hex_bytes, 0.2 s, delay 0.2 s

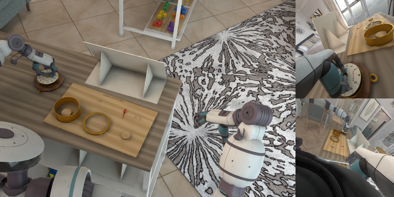R 325 1060 724, -1 100 0, -74 -1 67, 119, tips 21 -14 152, 30 130 154, 6 130 154. L -469 1241 1200, 5 100 2, -99 5 -13, 4, tips 25 -39 133, 27 -71 136, 9 -56 80. Base. Camera 2143, 4 76 65, 100 -6 0

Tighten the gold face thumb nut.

80080080080080080000080080080080080080080080080080B7EA7F87FF843D20FFF800800800800800800800800800800800800
